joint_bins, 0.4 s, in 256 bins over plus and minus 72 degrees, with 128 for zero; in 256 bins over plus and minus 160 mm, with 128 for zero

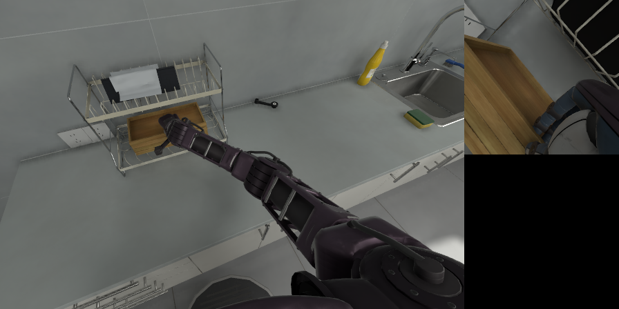R joints 51 4 -56 62 5 -42 39, 673 62 921, 40 5 -91, 86 33 39, 1, tips 12 29 103, 17 45 105, 2 42 104, -10 40 102, -23 41 92. Torso joints 724. Base. Head -16 52. Camera 123 -22 1439, 59 -17 -79, -27 -96 0

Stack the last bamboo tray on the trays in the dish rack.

128 128 128 129 128 127 128 10 129 108 136 128 144 135 127 135 131 127 134 130 128 129 128 128 128 128 128 128 128
